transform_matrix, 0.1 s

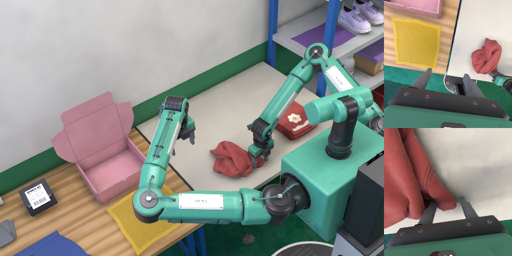R 448 -23 794, 0 1 -100, 2 -100 -1, 61. L 519 318 1064, 0 0 -100, 1 -100 0, 80. Base. Camera -510 846 2243, 63 -36 -69, -56 -82 -9
right matrix: 1.000 0.021 0.004 0.448 0.021 -1.000 0.005 -0.023 0.004 -0.005 -1.000 0.794; gripper: 0.061
left matrix: 1.000 0.007 0.005 0.519 0.007 -1.000 -0.004 0.318 0.005 0.004 -1.000 1.064; gripper: 0.080
base: 0.000 0.000 0.000

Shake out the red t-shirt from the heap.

right matrix: 1.000 0.021 0.003 0.448 0.021 -1.000 0.003 -0.023 0.003 -0.003 -1.000 0.792; gripper: 0.053
left matrix: 1.000 0.007 0.004 0.519 0.007 -1.000 -0.004 0.318 0.004 0.004 -1.000 1.064
